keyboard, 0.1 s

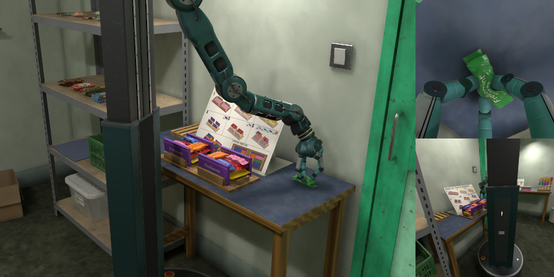R 374 702 1509, 0 100 0, -92 0 39, 20, tips 0 -17 152, 15 9 152, -17 10 152. Base. Camera 730, 0 34 94, 100 -1 0

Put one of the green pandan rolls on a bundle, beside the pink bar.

> r5 x3
